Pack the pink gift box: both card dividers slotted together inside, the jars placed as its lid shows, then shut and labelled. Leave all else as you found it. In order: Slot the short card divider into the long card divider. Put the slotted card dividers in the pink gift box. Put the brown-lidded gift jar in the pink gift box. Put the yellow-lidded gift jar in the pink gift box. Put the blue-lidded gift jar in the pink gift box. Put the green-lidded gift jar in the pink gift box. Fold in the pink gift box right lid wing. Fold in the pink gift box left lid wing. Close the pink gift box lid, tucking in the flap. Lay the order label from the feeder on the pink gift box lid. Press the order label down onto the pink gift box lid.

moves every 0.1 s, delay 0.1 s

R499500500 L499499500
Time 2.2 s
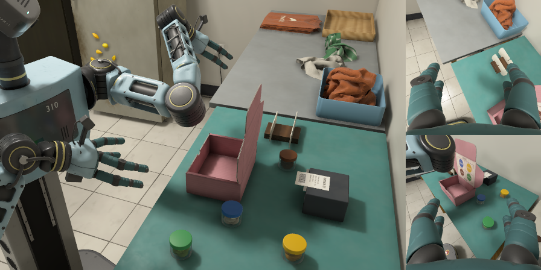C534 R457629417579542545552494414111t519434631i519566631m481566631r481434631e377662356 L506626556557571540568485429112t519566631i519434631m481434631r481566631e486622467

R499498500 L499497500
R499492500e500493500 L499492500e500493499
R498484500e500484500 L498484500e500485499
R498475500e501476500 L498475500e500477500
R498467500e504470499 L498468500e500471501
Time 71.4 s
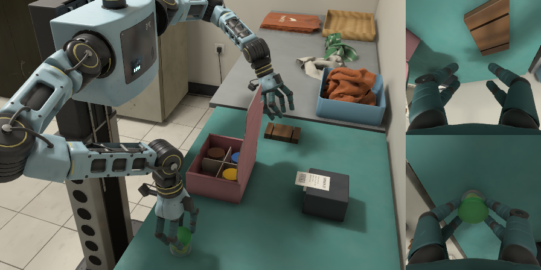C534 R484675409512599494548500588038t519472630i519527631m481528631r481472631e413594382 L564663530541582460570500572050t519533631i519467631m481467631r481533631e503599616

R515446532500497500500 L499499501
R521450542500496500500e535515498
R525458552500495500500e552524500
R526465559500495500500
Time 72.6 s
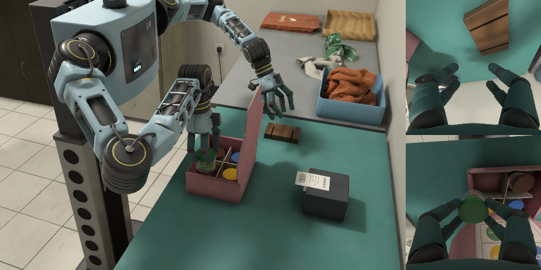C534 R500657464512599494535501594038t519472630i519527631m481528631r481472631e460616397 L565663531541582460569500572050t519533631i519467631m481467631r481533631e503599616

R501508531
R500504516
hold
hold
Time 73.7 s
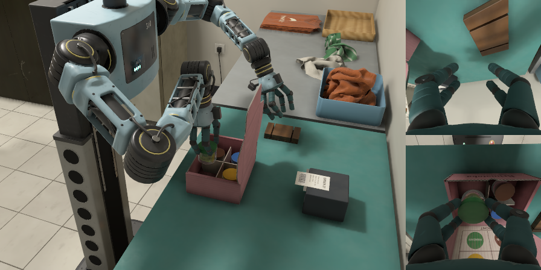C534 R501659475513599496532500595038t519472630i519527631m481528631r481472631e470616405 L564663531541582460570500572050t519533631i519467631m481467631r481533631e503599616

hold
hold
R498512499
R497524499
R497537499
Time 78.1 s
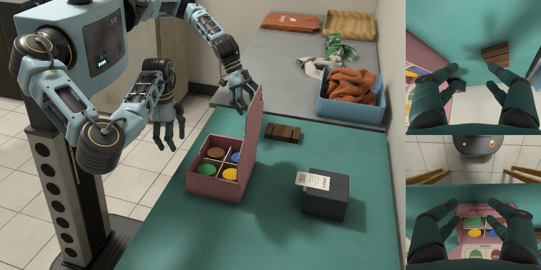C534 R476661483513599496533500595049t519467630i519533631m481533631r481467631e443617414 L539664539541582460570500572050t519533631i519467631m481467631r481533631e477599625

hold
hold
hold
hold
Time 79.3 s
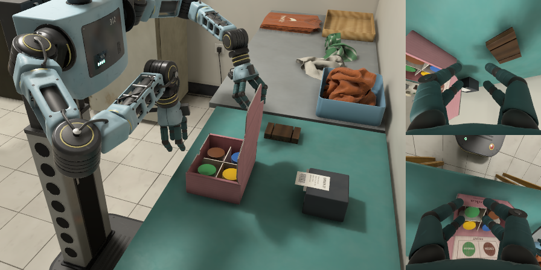C534 R483654471515598513499487599032t519476631i519524630m481523631r481477631e431610402 L542656535521585451590502544036t519526631i519474631m481474631r481525631e482599621

R533472444514458486500t500507499i500490498m500490498r500510498 L514463476491545501500t500495500i500505500m500505500r500496500
R534471444514458483500t500501500i500499500m500499500r500501500 L514464475487545499500t500496499i500507499m500507499r500494499
R534471443514459480500t500504499i500494499m500493499r500507499 L513467474485543498500t500498500i500503500m500502500r500498500
R535473443513460478500t500499501i500503502m500504502r500496502 L511473472483540497500t500496499i500506499m500506499r500494499
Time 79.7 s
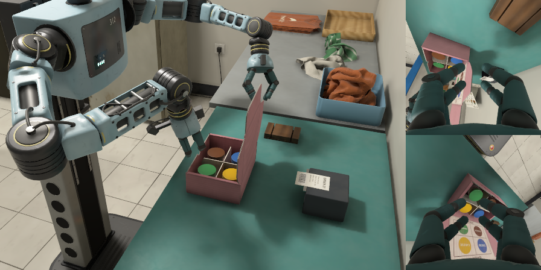C534 R493645454519591536453476585023t519480630i519519630m481518630r481482630e418605395 L546645527493578438600505496025t519521631i519480631m481480631r481520631e491602611

R536476444512461475500t500499501m500503501r500497501 L505486470485531497500t500500501i500499500m500499500r500501500
R539482447512462473500 L500499471489521497500
R543490452512464471500 L497506479494511498500
R545498459511467472500
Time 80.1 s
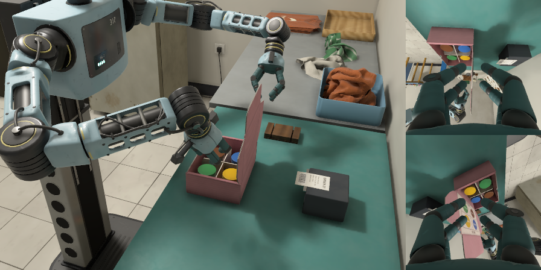C534 R506639438522579557418483555025t519479631i519521631m481521631r481480631e419605395 L547642518477570432595500468025t519521632i519479631m481479631r481521631e497605599

R538509478508475477500
R528517496505484484500
R516517507502492491500
R507511507
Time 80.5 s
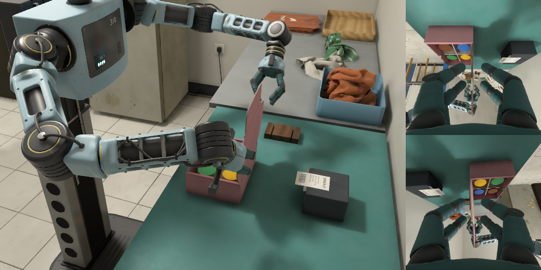C534 R516641432523570568406497535025t519479631i519521631m481521631r481479631e426609399 L547643516476570432594500467026t519521632i519479631m481479631r481521631e497605599

R502504504499499498500
hold
R499500501
hold
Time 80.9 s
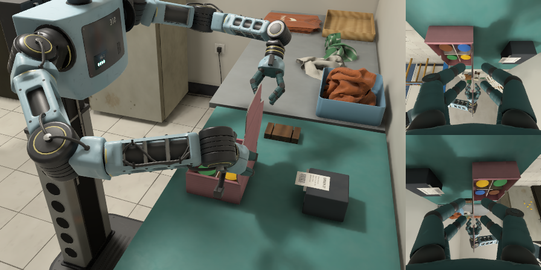C534 R518643433524569568406500533025t519479631i519521631m481521631r481479631e428610400 L547643517476570432594500467026t519521632i519479631m481479631r481521631e497605599

hold
hold
R499499501
R499499502 L499499501
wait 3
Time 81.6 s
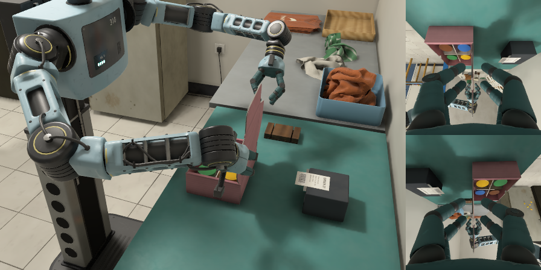C534 R518643434524569568406500533025t519479631i519521631m481521631r481479631e428611400 L547643517476570432594500467026t519521632i519479631m481479631r481521631e497605599

hold
R501506506t500505500i500494500m500495500r500505500 L497506495t500494499i500504500m500504500r500496500e502500496
R503512513 L494512488e502502494
R505518518500501500500t500505500 L493518483500499501500t500494499i500504500m500504500
R506520520t500505500i500494500m500495500r500505500e509507507 L492520481t500495500i500504500m500504500r500496500
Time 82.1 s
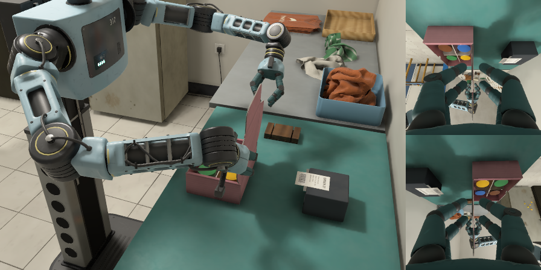C534 R519646437524569568406500533016t519484631i519516631m481517631r481483631e429612401 L546646514476570432594500467017t519516631i519482631m481482631r481518631e498606598

R506520520t500505500i500494500m500495500r500505500e508506507 L492520481t500496500i500504500m500504500r500496500
R505518519t500505500m500495500 L492518482t500496500i500504500m500504500
R503512514t500505500i500494500m500495500r500505500 L494513487t500495500i500504500m500504500r500496500
R501507508t500505500i500494500m500495500r500505500 Li500504500m500504500r500496500
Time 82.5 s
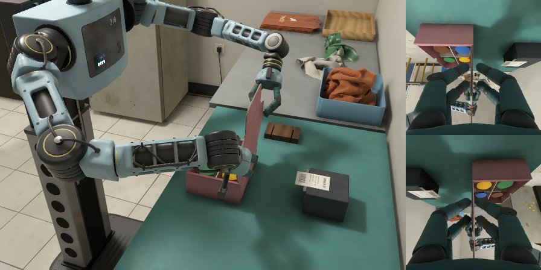C534 R521652442524569568406500534006t519489631i519511631m481512631r481488631e430613403 L544651509476569432595501467009t519511631i519486631m481486631r481515631e498608596

R500502504500500501500t500505500i500494500m500495500 Lt500496500i500504500m500504500
Rt500501500m500495500r500505500 Lt500495500i500504500m500504500r500496500
R499500501i500499499m500495500r500505500 Li500504500m500499500r500496500
Rt500509496i500487494m500490495r500511495 Lt499500500i500502500m500499500
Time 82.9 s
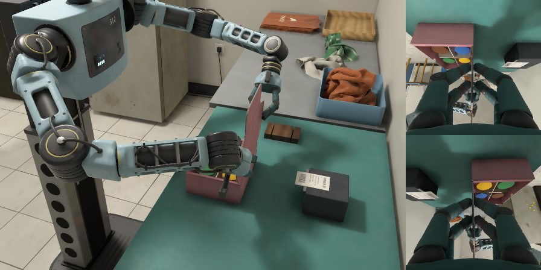C534 R521653443524570568406499534000t519491632i519507632m481508631r481491631e431614403 L544653508476569432595501468001t519507631i519490631m481489631r481511631e498609595

Rt500517492i500477487m500479488r500521488 Li500499500r500496501
Rt500522487i500469479m500471480r500529480 Lt500501500r500496501
Rt500521488 Lt500499500i500501500r500498500
Lt500492496i500513494m500512495r500490494
R498499501500502499500t500519489 L498499501500498500500t500484492i500524487m500523488r500480487
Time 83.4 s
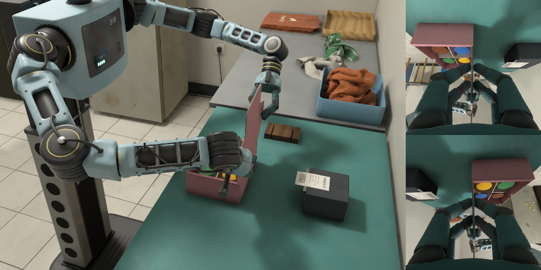C534 R521653443523570568406499534000t519494631i519506631m481506631r481494630e431614403 L544653508476569432595501468002t518507631i519489631m481488631r481506631e498609594

R496500502500508499500 L496499501500492499500t500480488i500531481m500530482r500473481
R493500503499516499500 L493499502501484499500i500529482m500528483
R490500505499525500500 L489499503501475499500r500475483
R487500507499531500500 L485499503500469499500
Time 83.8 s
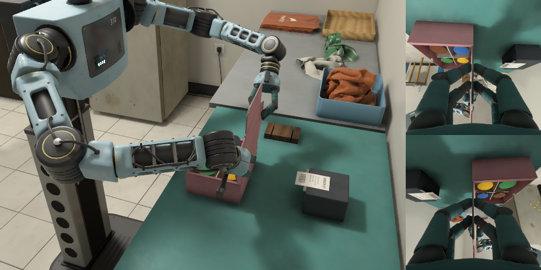C534 R521653443528570566408499540000t519493631i519506631m481506631r481494630e428614402 L544653508481570431597500474000t518505630i519492630m481491630r481504630e497609597

R486500509500535500500 L484499502500465500500
R487500510501537499500 L483499500499464500500
R488500512501537499500 L483500498499463500500
R489500513501537499500 L483500497499463500500
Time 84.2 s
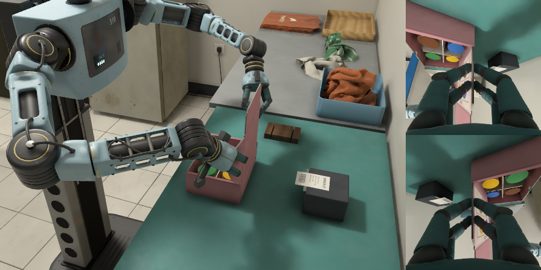C534 R517653446552570549431501573000t519493631i519506631m481507631r481494630e414612396 L540653508510571430599499514000t518505630i519492630m481491630r481504629e490606611

R490500514501537499500 L483500495499463500500
R491500515501538499500 L484500493499463499500
R493500516501538498500 L485500491498463499500
R495500516500538497500 L486500490498462498500
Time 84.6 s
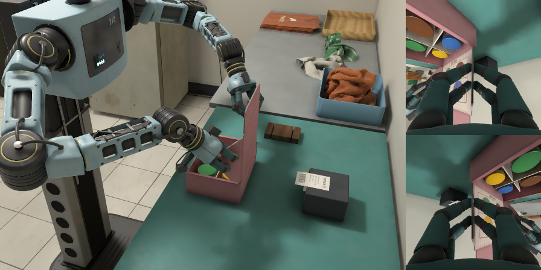C534 R515653449567570525464501593000t519493631i519506631m481506630r481494630e412615397 L535653507537570439586499551000t518505630i519492630m481492630r481504630e488607612

R497500516500538496500e523531522 L487500489497462497500e509527471
R497501516500538495500 L487501488497462496500
R497502516500538492500 L487502488496463494500
R494505516500536488500 L485505489494465491500m500525484
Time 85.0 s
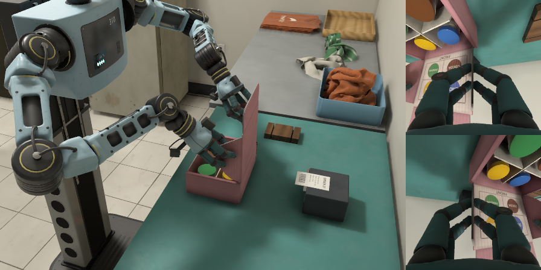C534 R514653453573568500499502600000t519493631i519506631m481506630r481493630e417622401 L532653505558568454563499578000t518505630i519492630m481492630r481505630e490613606

R490509515498529481500 L482509493490472484500
R484514514495521474500 L479514498488479477500
R480519512492512469500 L477519503487488471500
R479522511490506466500 L477522505487494468500e479528497
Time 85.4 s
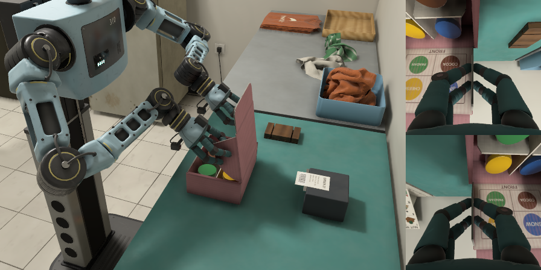C534 R511655457579555473532500595000t519493631i519505631m481506630r481494630e421633411 L528655503579555471535500594000t518505630i519492630m481492630r481505630e490624595

R481522509490502469500 L480523505489498469500e481523498
R484520507491500473500 L483521504491500474500
R489513506494499482500 L488514503494500482500
R493507504
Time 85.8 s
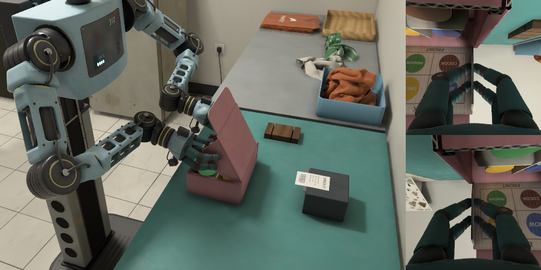C534 R506662459591520464537498593000t519493631i519505631m481506630r481493630e414640416 L522661505593520470530502595000t518505630i519492630m481492630r481505630e483633594

L496504501
hold
hold
hold
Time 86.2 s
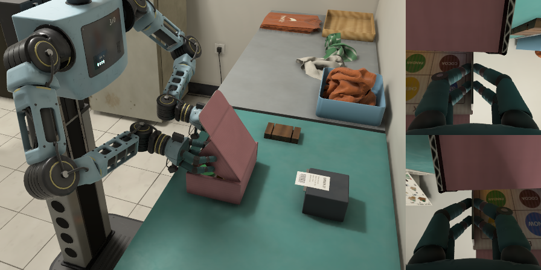C534 R504663460593514465536498593000t519493631i519506631m481506630r481493630e413640416 L521662505594514470530502595000t518505630i519492630m481492630r481505630e482634594

L498500500t500486492i500522487m500520489r500481488
L498500501t500495498i500508497m500507497r500493497
L497500501t500501500i500499500m500499500r500501500
L496500501t500503500i500497500m500497500r500503500
L492499503t500505500i500495500m500495500r500504500
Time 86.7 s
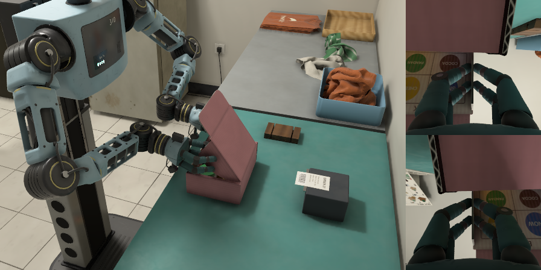C534 R504663460593514465536498593000t519493631i519506631m481506630r481493630e413640416 L520662505594514470530502595000t518507631i519491631m481490630r481507630e482634594

Ri500471481 L485498505500500500500t500519500i500482500m500482501r500518500
L472496511t500528499i500479500m500478501r500528499
L462493518t500527498i500482500m500483501r500526499
L468487535499501499500t500511500i500490500m500490500r500513500e491489530
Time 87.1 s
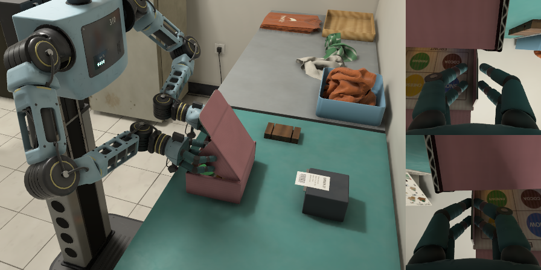C534 R505663460593515465536498593000t519493631i519506631m481506630r481493630e413640416 L515662507594514469531502595037t518528631i519475631m481474631r481526631e480635596

L485482550500501499500t500500501r500502500e494473546
L516479552510501502500t500495501r500498501e502456551
L543480544523501505500
L561481531534503508500
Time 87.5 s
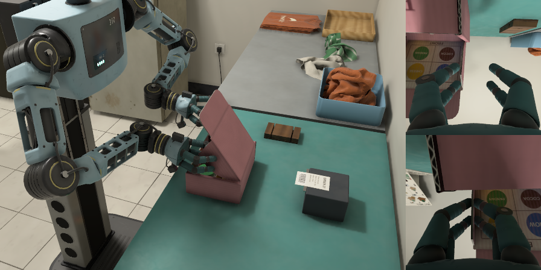C534 R504663460593515465536498593000t519493631i519506631m481506630r481493630e413640416 L512657521593517468532498595048t518533631i519469631m481468631r481533631e479624610

L567481522540505511500
L564478512541508513500
L557473503540512515500
L545467490536517517500
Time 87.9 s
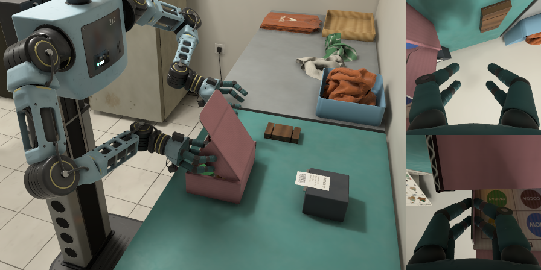C534 R505663460592515465536498593000t519493631i519506631m481506630r481493630e413640416 L532652528589539475539464585048t518532631i519469631m481468631r481532631e484610615

L532460477533522520500
L517454463528527522500e531465474
L503449451523531523500e533465465
L490450444520534523500
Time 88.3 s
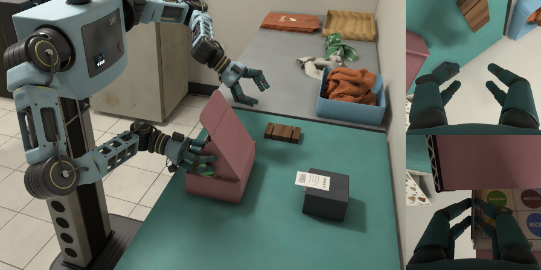C534 R505663460592515465536498593000t519493631i519506631m481506630r481493630e413640416 L543642523575561476561449561048t518532631i519468631m481468631r481532631e491603611

L480453440519535523500
L469463440520536523500
L460473440522535522500
L451485443523534521500
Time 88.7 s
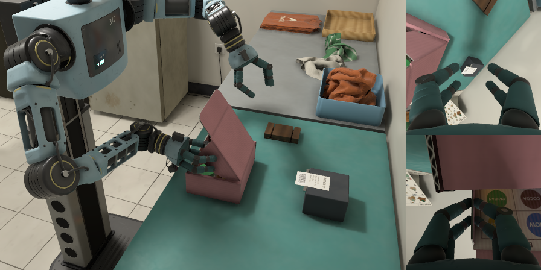C534 R505663460592515465536498593000t519493631i519506631m481506630r481493630e413640416 L537627502543585470590461517048t518532631i519468631m481468631r481532631e503591591

L446494446524532520500
L446501452522529518500
L449506460518524516500
L456511473512516511500
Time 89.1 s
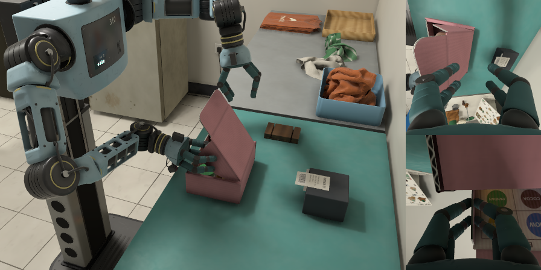C534 R504663460592515465536498593000t519493631i519505631m481506630r481493630e413640416 L521626486515598484596482478048t518532631i519468631m481468631r481532631e506587567

L464515486e499503478
L471519497501503500500
L476522504498501496500
L481526507496499490500
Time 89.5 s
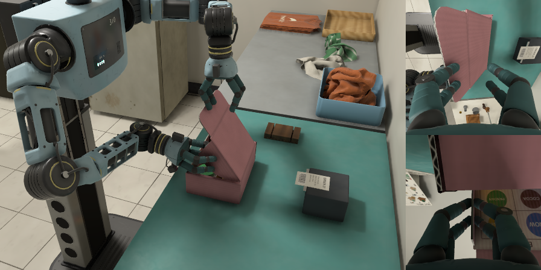C534 R504663460592515465536498593000t519493631i519505631m481506630r481493630e413640416 L510630481508599490594490467047t518532631i519469631m481468631r481532631e506588562

L484529506494499485500
L490531504493498481500i500496501
L495528502492499480500i500495501m500498501
L498520501494499484500i500494501
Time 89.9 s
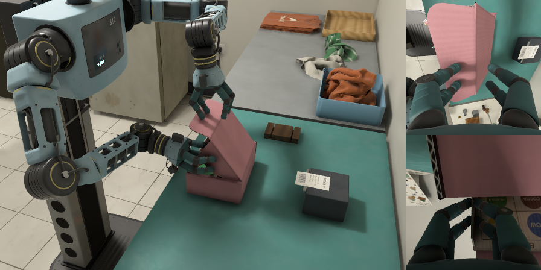C534 R504663460593514465536498593000t519493631i519506631m481506630r481494630e413640416 L506639482523596485591474469045t518532631i519471630m481469631r481532631e506591566

hold
L500505500i500493502
L500503500
Li500492502
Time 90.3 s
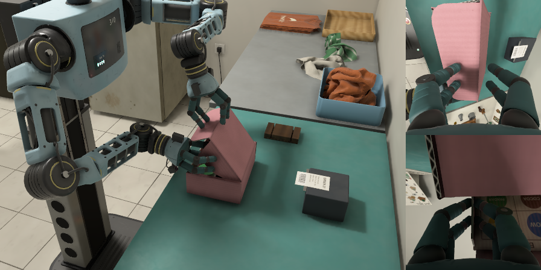C534 R504663460593514465536498593000t519493631i519506631m481506630r481494630e413640416 L506642482533593482588463470045t518532631i519471630m481468631r481532631e506592566

hold
L500501501
hold
Rt500515492i500478487m500478487r500522487
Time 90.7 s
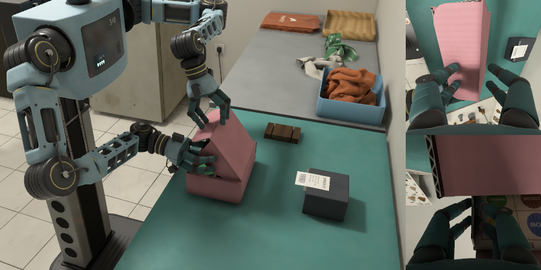C534 R505663460593514465536498593000t519493631i519506631m481506630r481493630e413640416 L505642482533593482588463470050t518532631i519466632m481467631r481532631e506592566

Rt500505498i500492497m500492497r500508497
R499498501t500499500i500501500m500501500r500499500 Li500497500
R499497501t500497500i500503500m500503500r500497500
R498497501t500496500i500505500m500505500r500495500 Li500498500
R492497503t500484499i500519499m500518499r500483499
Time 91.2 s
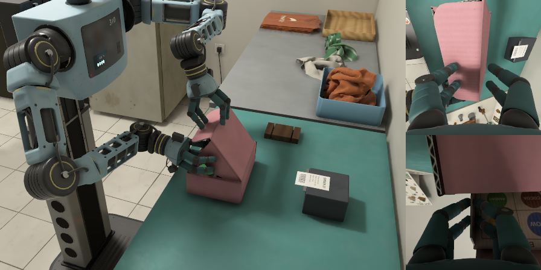C534 R504662460593514465536498593003t519489631i519508631m481509631r481490631e413640416 L505642482533593482588463470051t518532631i519465632m481467631r481532631e506592566

R484497507t500479499i500519500m500518500r500480500 Li500499500
R471496512t500484499r500485500e491501500 Li500501500
R458496513501500498500t500495500r500493500e485501498
R448501500506501491500 Li500502500
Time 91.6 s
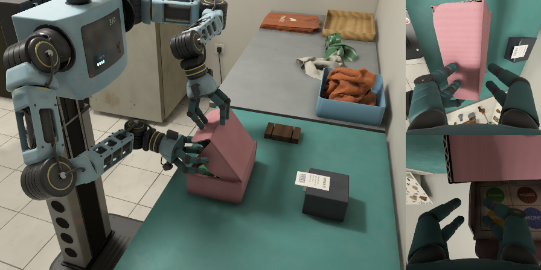C534 R499661462593514465536498593039t519470630i519525631m481525631r481473631e411641416 L505642482533593482588463470051t518532631i519465631m481467631r481532631e506592566

R444506482513502483500
R455506460523504480500 Li500503500
R473501444531507481500
R501491437536512490500 Li500504500
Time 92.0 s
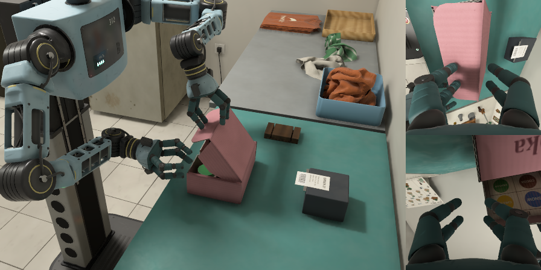C534 R483662453593505464536473589038t519472631i519527631m481527631r481473631e399636409 L505642482533593481588463471051t518532631i519465631m481467631r481532631e506592566

R526481436538517500500e499468473 Li500504499
R543473438538521506500 Li500505499
R550469441537524509500
R552468445536527508500 Li500504500
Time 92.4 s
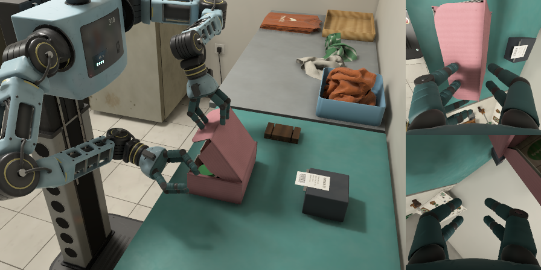C534 R493657433584524451553442562038t519472631i519527631m481527631r481473631e400627402 L506642482533593482588463471049t518532631i519467631m481467631r481532631e506592566

R553469449534529507500 Li500504500
R554473458534531505500e552504512
R556480469534531504500
R557488485534531503500 L500500501499500500500
